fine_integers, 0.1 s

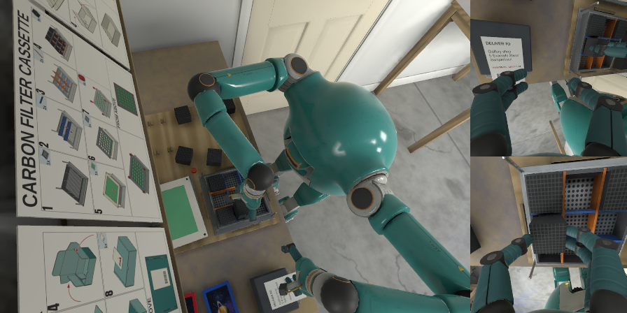R 386 81 87, 6 6 -100, -14 -99 -7, 49, tips 0 -33 145, 12 33 146, -12 33 147. L 367 297 186, -1 -33 -94, -14 -93 33, 67, tips 0 43 145, 12 -42 147, -12 -42 147. Base. Camera 608 233 1004, -27 -33 -91, -90 42 11
38600,8119,8746,-30672,2150,-922,4890,0,-3319,14537,1151,3287,14642,-1152,3274,14665,36748,29713,18568,27989,-1924,219,6732,0,4283,14538,1151,-4159,14653,-1151,-4160,14653,0,0,0

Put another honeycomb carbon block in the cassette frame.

38676,8215,8345,-30788,2161,-677,3396,0,-2001,14261,1151,2213,14443,-1152,2109,14464,36752,29720,18561,27988,-1925,218,6726,0,4246,14583,1151,-4188,14694,-1152,-4188,14693,-3,2,1
